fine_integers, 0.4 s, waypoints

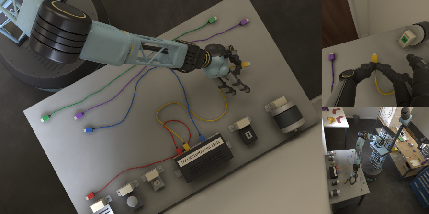R 831 375 74, 51 52 -69, 73 -68 2, 0, tips 0 -10 175, 30 94 177, 0 9 178, -30 94 176. Base. Camera 820 -11 1486, -6 6 -100, 72 70 0
83067,37459,7395,-24183,-10666,-10544,0,0,-1023,17527,3034,9405,17651,0,855,17764,-3034,9417,17611,0,0,0

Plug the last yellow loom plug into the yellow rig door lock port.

84886,33054,7197,-27363,-5135,-11591,48,0,1970,15725,3034,9319,17695,0,-3543,14566,-3034,9404,17665,-13,0,-1
